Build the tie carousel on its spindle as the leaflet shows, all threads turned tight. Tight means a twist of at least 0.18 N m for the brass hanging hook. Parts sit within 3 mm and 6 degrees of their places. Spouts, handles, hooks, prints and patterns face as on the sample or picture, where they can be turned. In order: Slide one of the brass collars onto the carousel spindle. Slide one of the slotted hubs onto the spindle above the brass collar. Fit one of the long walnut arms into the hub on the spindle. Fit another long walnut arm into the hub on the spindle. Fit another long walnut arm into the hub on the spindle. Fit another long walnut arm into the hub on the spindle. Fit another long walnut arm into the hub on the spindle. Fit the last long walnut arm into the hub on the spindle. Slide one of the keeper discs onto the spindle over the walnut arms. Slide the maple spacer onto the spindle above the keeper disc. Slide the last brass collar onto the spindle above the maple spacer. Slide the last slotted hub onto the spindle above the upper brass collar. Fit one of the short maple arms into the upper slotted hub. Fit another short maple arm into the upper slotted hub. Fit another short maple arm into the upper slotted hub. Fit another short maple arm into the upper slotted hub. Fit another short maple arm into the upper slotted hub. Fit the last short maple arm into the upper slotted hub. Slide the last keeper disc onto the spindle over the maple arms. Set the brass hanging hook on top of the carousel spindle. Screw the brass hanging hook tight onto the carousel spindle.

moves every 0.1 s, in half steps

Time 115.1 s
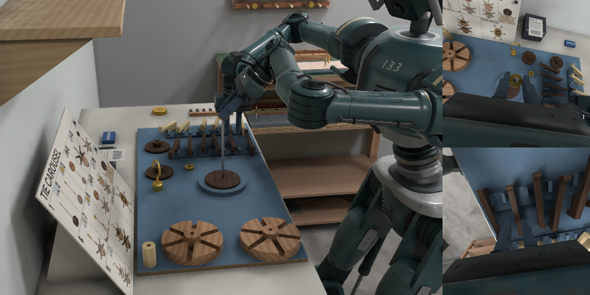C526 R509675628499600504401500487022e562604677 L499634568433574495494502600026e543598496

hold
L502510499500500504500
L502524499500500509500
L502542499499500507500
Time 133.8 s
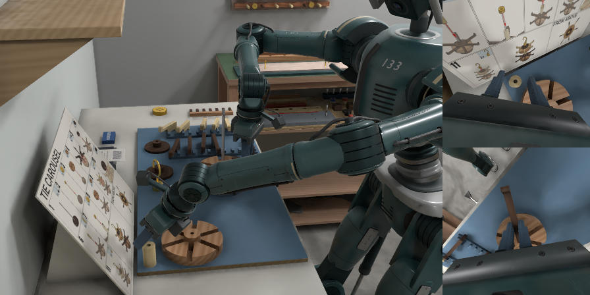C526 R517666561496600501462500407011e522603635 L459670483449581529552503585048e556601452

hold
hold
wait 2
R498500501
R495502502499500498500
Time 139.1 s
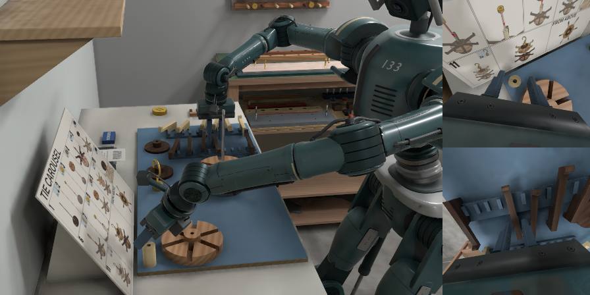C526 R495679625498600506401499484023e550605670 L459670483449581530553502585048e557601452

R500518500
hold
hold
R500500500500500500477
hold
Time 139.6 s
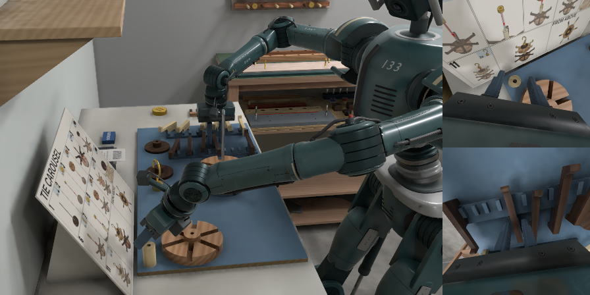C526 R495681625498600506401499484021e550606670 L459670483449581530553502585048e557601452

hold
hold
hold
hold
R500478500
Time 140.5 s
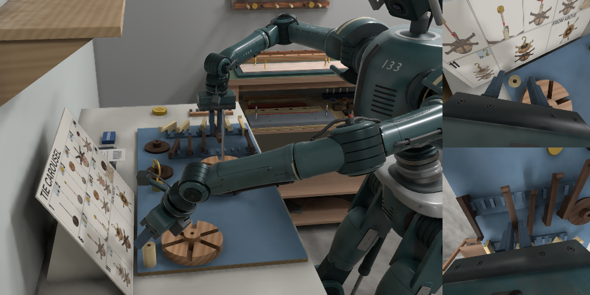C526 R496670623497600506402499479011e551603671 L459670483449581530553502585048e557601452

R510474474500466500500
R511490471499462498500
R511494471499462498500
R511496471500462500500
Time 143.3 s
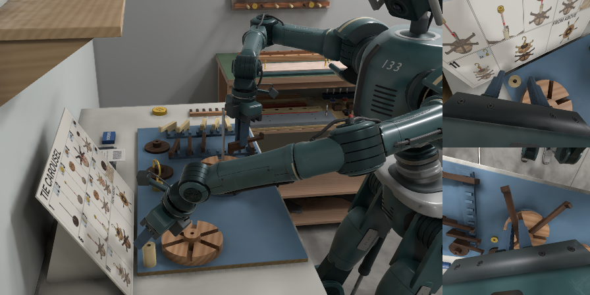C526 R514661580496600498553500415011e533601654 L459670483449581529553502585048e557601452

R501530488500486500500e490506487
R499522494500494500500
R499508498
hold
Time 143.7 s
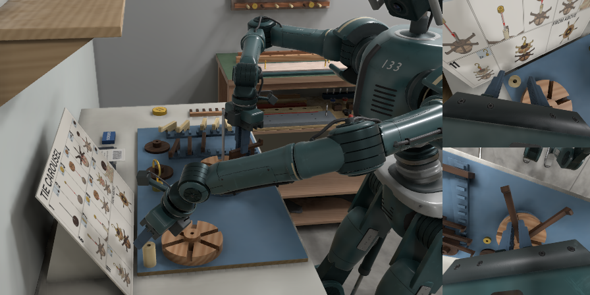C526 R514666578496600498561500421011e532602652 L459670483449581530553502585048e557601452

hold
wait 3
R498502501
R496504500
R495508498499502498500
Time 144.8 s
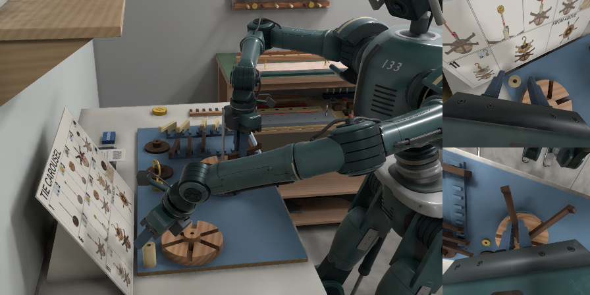C526 R513668578497600497560499420011e531603652 L459670483449581530553502585048e557601452

R498512501
R497510499
R497510499500498500500
R497514499
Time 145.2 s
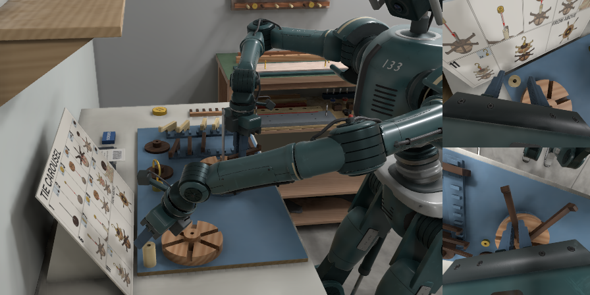C526 R513670578497600497561499421011e531604652 L459669483449581530553502585048e557601452

R497516499
R498502501
hold
hold
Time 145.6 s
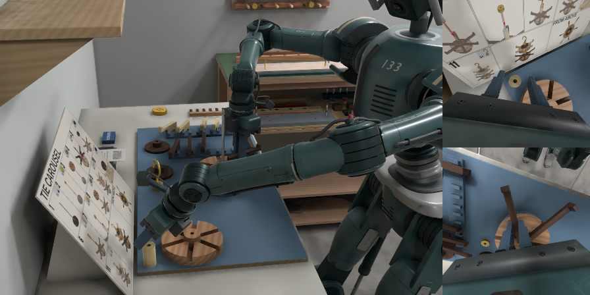C526 R513670578498600497561499421011e531604652 L459670483449581530553502585048e557601452

hold
hold
hold
R502494499
R504488500500502500500
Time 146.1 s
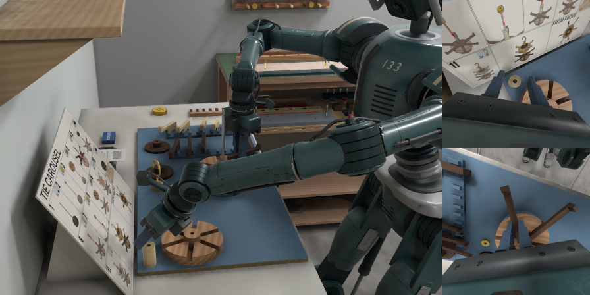C526 R513669577497600497561499421011e531604652 L459670483449581530553502585048e557601452

R504484500
R505484502
R503488501
hold
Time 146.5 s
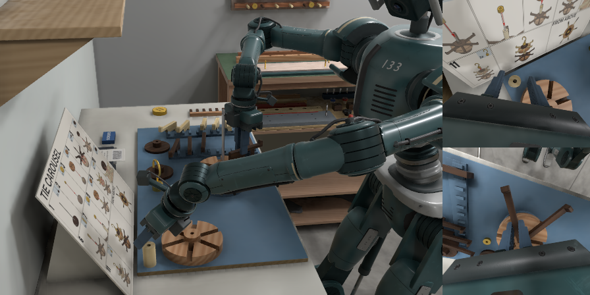C526 R514666578497600497560499420011e532602652 L459670483449581530553502585048e557601452

hold
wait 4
R500502500500498500500
R496504500500494500500
R494506501500492500500
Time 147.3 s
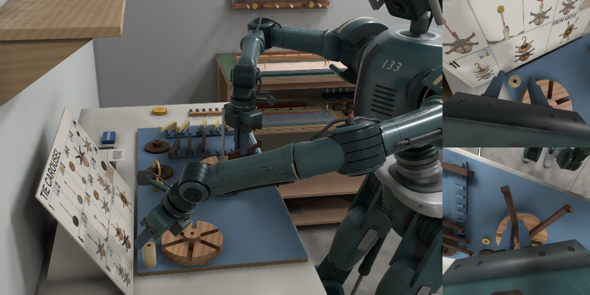C526 R513667578497600497563499422011e532603652 L459670483449581530553502585048e557601452

R496508500
R498510501
R500510500
R499510498
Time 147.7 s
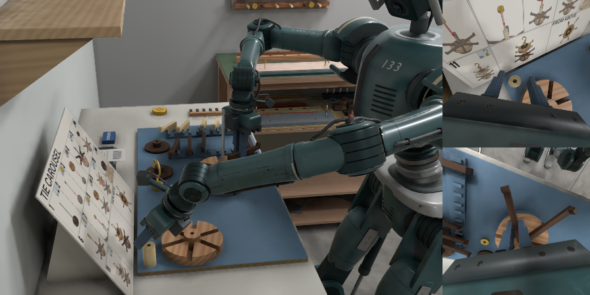C526 R513669578497600497564499423011e532603652 L459670483449581530553502585048e557601452

R499510498
R499510498
R501510497500504500500
R501510497500506500500
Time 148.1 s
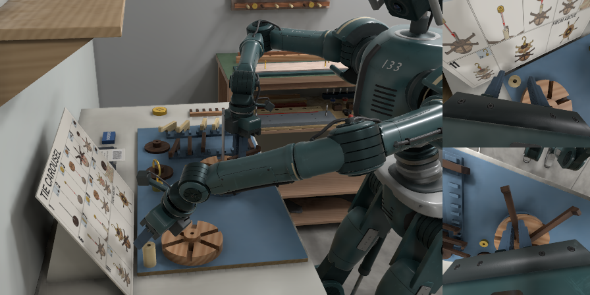C526 R513671577497600497562499422011e531604651 L459670483449581530553502585048e557601452

R501510497
R499506498500502500500
hold
R500500500500500500510
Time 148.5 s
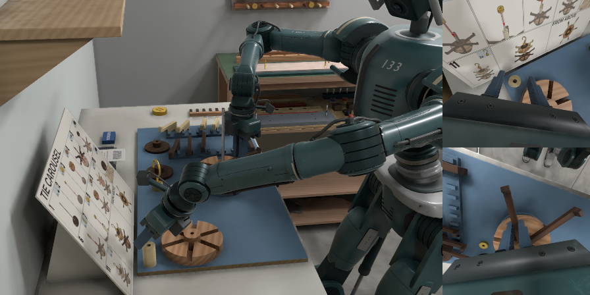C526 R513672577497600497561499421012e531605651 L459670483449581530553502585048e557601452

R500500500500500500509
hold
hold
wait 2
R500480500
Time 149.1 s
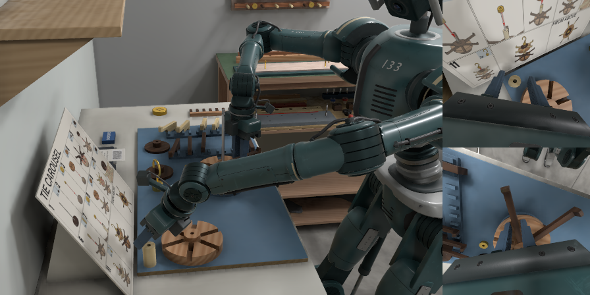C526 R513672577497600497561499421020e531605651 L459670483449581530553502585048e557601452

R499460503500504500503
R492460512501516502500
R488474523500528500500
R484490527500536500500
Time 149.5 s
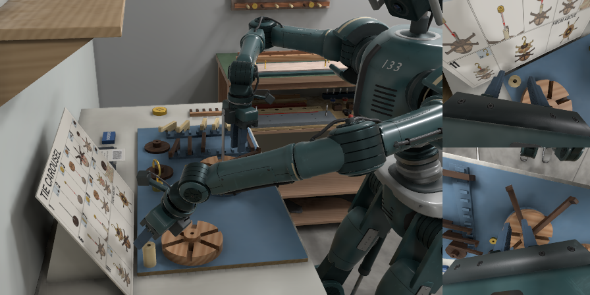C526 R511665580497600497549499413023e532602653 L459670483449581530553502585048e557601452

R483500530500538500500
R485504531500540500500
R485504531500540500500
R483504530500538500500e512492517
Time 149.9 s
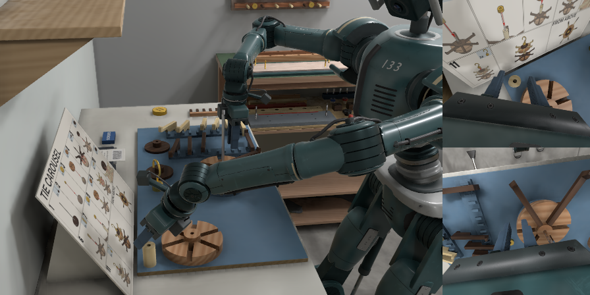C526 R507665587496600498522499402023e536603657 L459670483449581530553502585048e557601452

R483504530500538500500e515496515
R485504531500538500500e513498514
R485504531500540500500e513500514
R484504529501540502500
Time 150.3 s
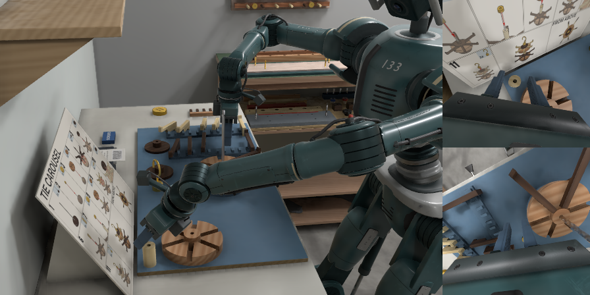C526 R504666593496600499493499400023e538602660 L459670483449581530553502585048e557601452

R483504530501540502500
R485502531500538500500
R485502531500538500500
R485504531500538500500
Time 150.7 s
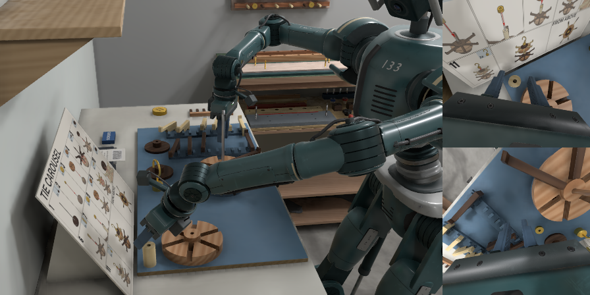C526 R501667599496600501465499406023e541602663 L459670483449581530553502585048e557601452

R483504531500538500500
R483504531500540500500
R484504529500538500500
R485504531500538500500
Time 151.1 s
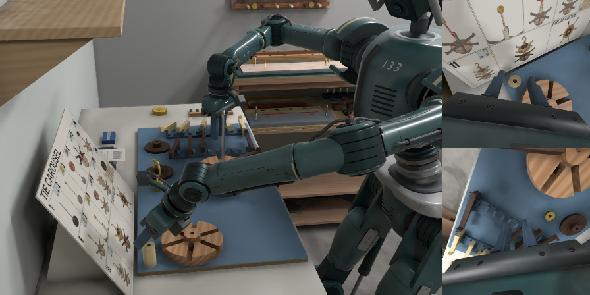C526 R497668605496600501442499418023e543603665 L459670483449581530553502585048e557601452

R485504531500538500500
R484504529500538500500
R484504529500540500500
R485504531501540502500
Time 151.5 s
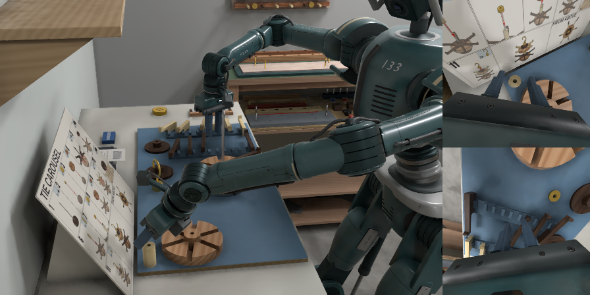C526 R494668612497600502419499441023e545603666 L459670483449581530553502585048e557601452

R483502531503540501500
R483502531500538500500
R484504529500536500500
R485504531500538500500
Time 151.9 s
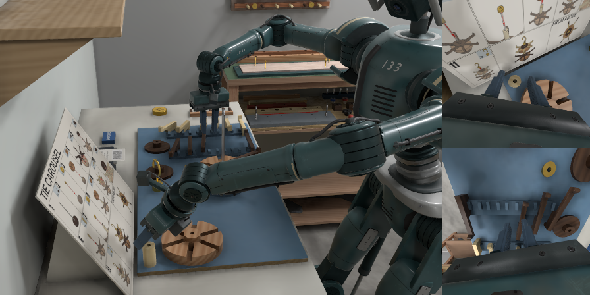C526 R490669619498600503406499466023e546604667 L459670483449581530553502585048e557601452

R484504529500538500500e501492502
R484506529500538500500e500492500
R484510529501538502500
R489522525500530500500
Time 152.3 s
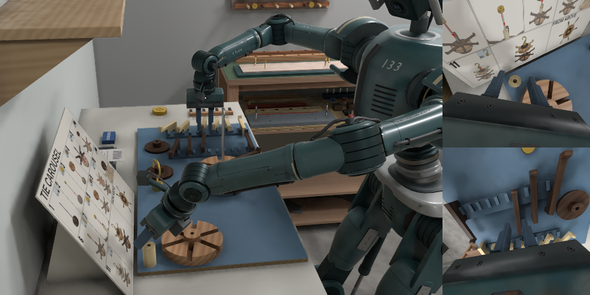C526 R487670624499600503400499491023e547603668 L459670483449581530553502585048e557601452

R492530517500522500500
R495522509
hold
hold
hold
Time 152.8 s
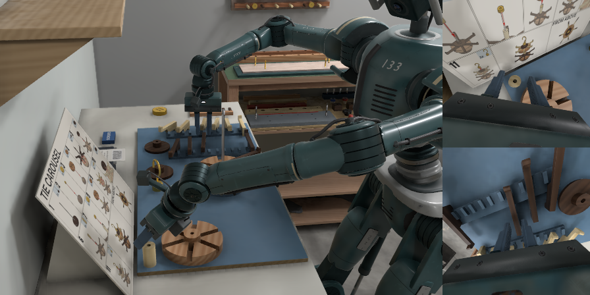C526 R486675627499600504400499501023e547604668 L459670483449581530553502585048e557601452

hold
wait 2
R501512502502502499500
R501526502
R501532502
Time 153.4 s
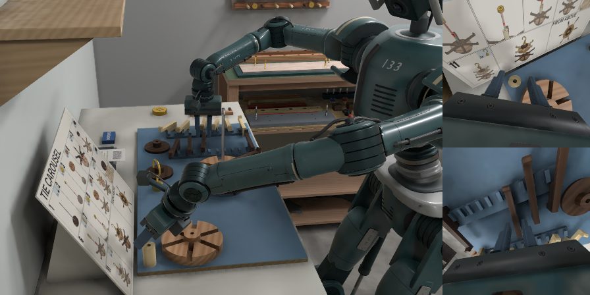C526 R486678627500600504400499502023e546605667 L459670483449581530553502585048e557601452

R500530500
R502518499
R500506500501500502500
R500500500
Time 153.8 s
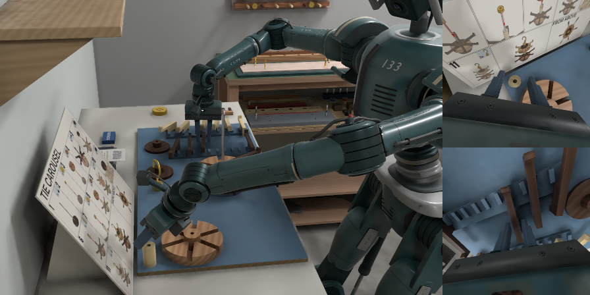C526 R486681627499600505400499502023e546606667 L459670483449581530553502585048e557601452

R500500500500500500477
hold
hold
hold
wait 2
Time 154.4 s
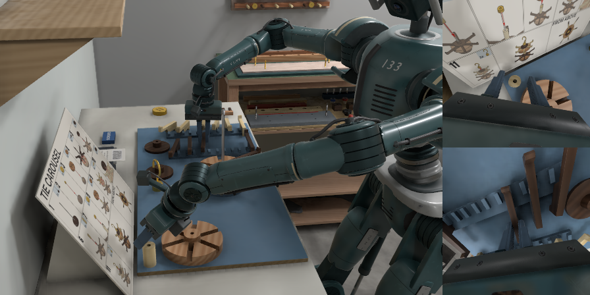C526 R486681627499600505400499502011e546606667 L459670483449581530553502585048e557601452

R500478500
R499454498
R497434484
R492428462500498500500
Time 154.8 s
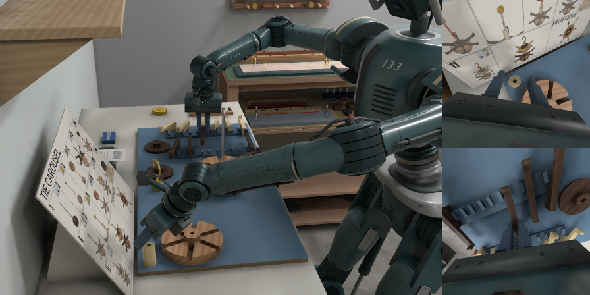C526 R486673626499600504400499502011e546604667 L459670483449581529553502585048e557601452

R483444433500496500500
R477468409500496500500
R474482398500496500500
R474484396500496500500e440490435
